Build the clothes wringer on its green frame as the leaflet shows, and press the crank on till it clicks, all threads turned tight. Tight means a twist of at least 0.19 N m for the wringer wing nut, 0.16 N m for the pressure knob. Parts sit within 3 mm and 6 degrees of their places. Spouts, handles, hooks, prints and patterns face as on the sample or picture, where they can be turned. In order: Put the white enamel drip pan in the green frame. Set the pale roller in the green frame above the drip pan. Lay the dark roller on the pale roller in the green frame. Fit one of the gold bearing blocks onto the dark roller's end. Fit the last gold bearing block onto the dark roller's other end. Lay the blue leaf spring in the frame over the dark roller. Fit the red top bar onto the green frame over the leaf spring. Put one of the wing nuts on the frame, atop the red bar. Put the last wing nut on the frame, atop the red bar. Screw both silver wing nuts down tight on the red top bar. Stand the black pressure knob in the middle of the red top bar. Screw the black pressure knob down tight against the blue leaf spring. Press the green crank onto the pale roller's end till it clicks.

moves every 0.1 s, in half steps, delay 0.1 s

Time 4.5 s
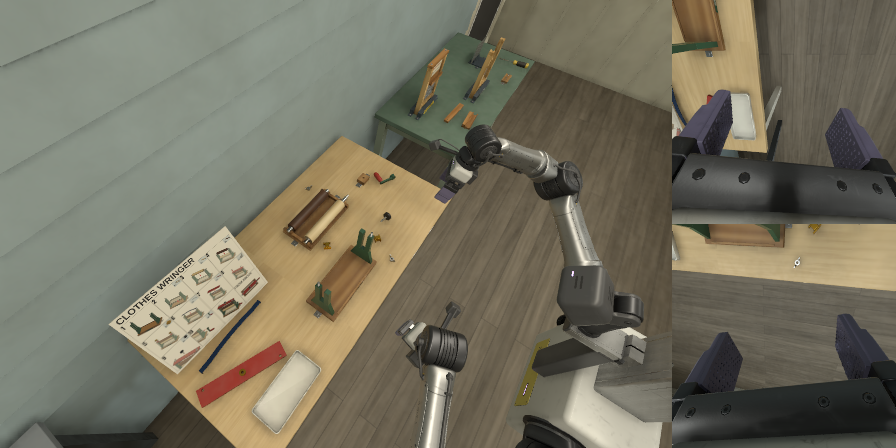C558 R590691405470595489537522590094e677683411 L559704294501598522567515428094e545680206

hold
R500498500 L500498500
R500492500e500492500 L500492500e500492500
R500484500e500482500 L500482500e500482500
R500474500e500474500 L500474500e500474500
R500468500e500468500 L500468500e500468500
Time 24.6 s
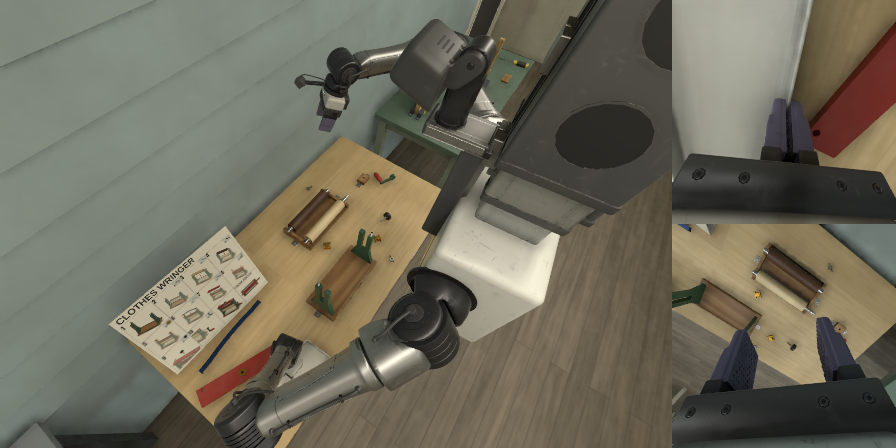C558 R498672451472596493485503599060e588630481 L471791291488598483418500558003e468681252

R509610485511476503500e499538503 L542428531
R509614485511476503500 L553424538
R511612487511476503500 L565422545
R509614485511476503500 L568424545
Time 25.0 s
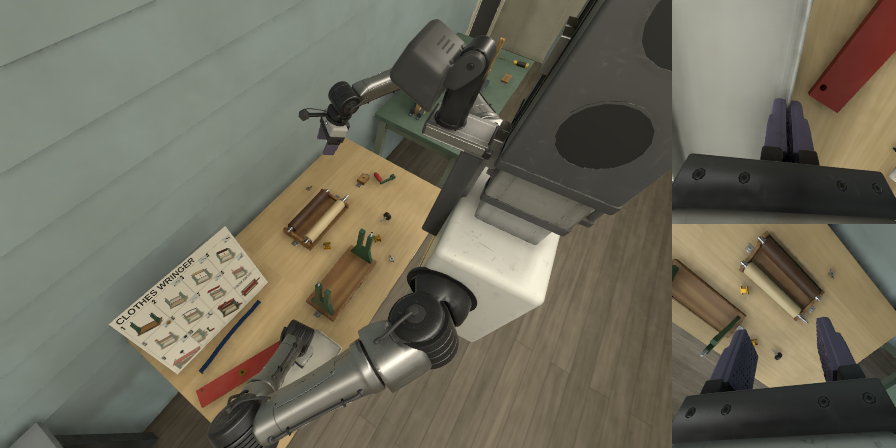C558 R500695447472596495469495595060e587638481 L481776298488598483418500558003e467676249

R509614485511476503500 L569428552e486500534
R511614484511476503500 L569436556499502498500
R511612487511476503500e484544493 L570446565
R511612487511474503500e480544491 L569458570
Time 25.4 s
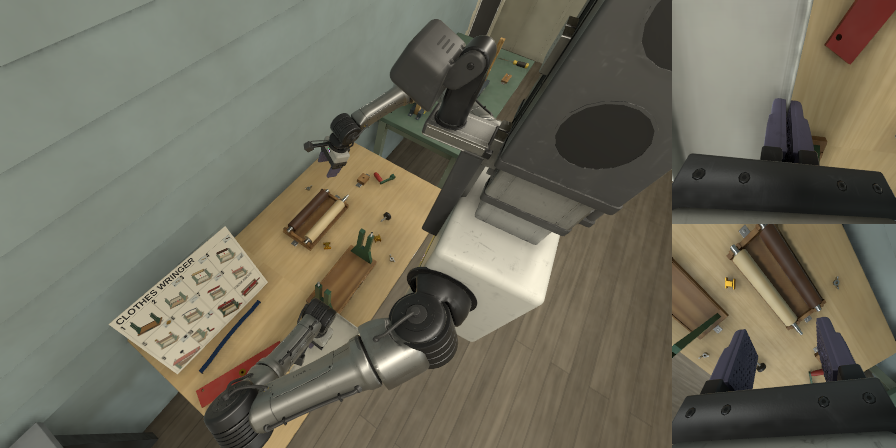C558 R502719444471596498453487587060e585649481 L495762309488598483419500558003e464676254

R509610485511476503500e479546489 L570470579
R512614485511476503500 L568478588
R509614485511476503500 L569488589
R511614487513476502500 L567500586
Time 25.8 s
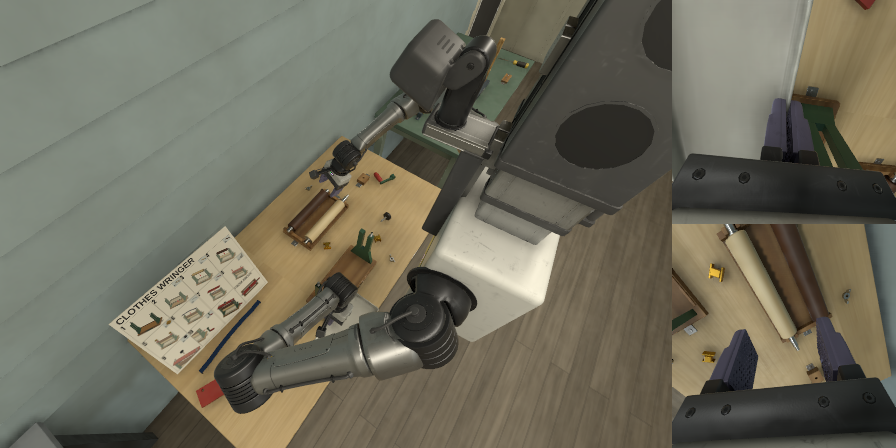C558 R504742441469595500438480576060e581659478 L509756326488598483419500558003e463684273

R509610485511476503500 L561518580
R509606485511476503500e478556476 L556536573e535550591
R509594488509480504500e479548478 L552556566e542550580
R505574490508484502500 L551570560e549552569
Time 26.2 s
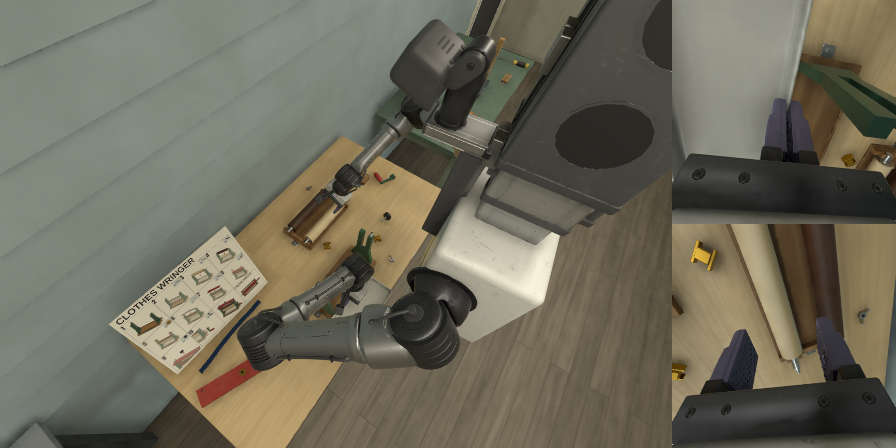C558 R506765438468595502427474563060e577671474 L521761342488598483419500558003e468695293

R506550494505488501500 L549580557e554552561
R504532495 L544582557e556548557
R503516501 L533576555e552540550
R500504500500500500500 L520564551
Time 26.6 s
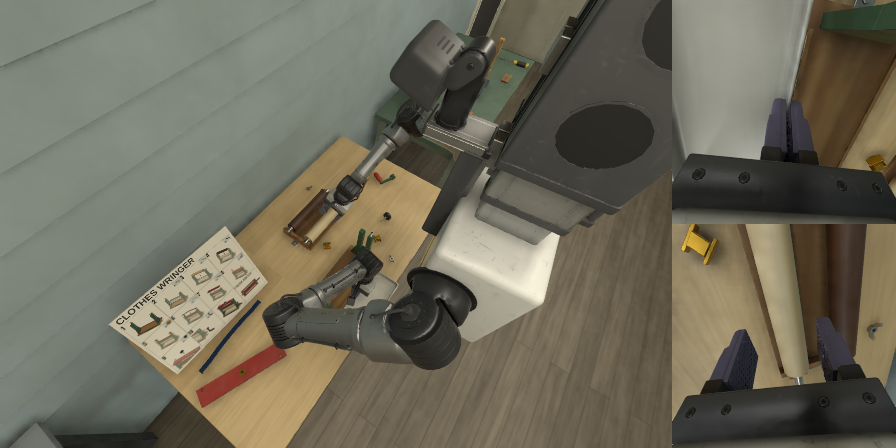C558 R507774437467594503423471557060e574678470 L531778354488598483419500558003e479705307

L497546549
L478532549
L456516548
L443506544
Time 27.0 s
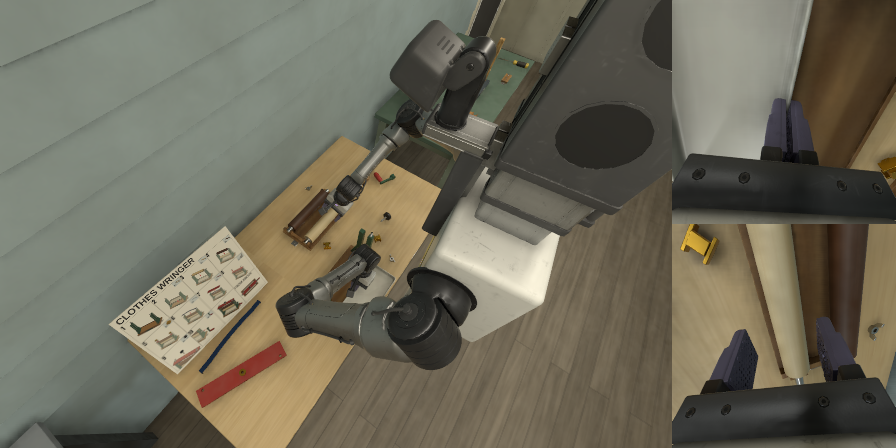C558 R507775437467594503423471556060e574678470 L530787364488598483419500558003e486709315

L436500541
L440500539
L447500537
L454502533
